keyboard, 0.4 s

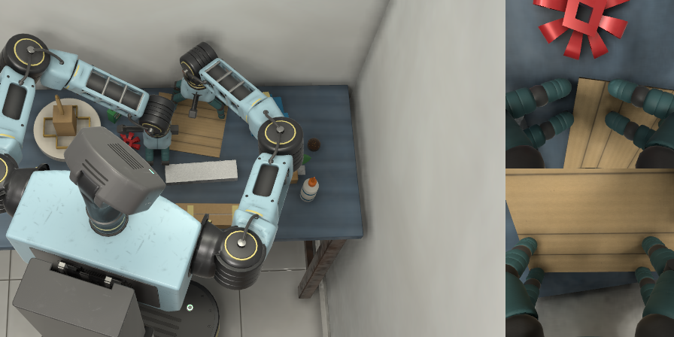R -2 1872 890, 0 100 0, -99 0 15, 105, tips 19 -60 131, 19 60 131, -19 60 131, -19 -61 131. L -100 1891 791, -4 99 11, -4 -11 99, 30, tips 19 23 109, 19 -23 109, -19 -23 109, -19 23 109. Base. Camera 2667, 7 93 36, 100 -7 0

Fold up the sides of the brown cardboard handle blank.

R> x3 thumb -1 0 -1 ring 0 1 -1 L> d2 r2 w7 i1 l3
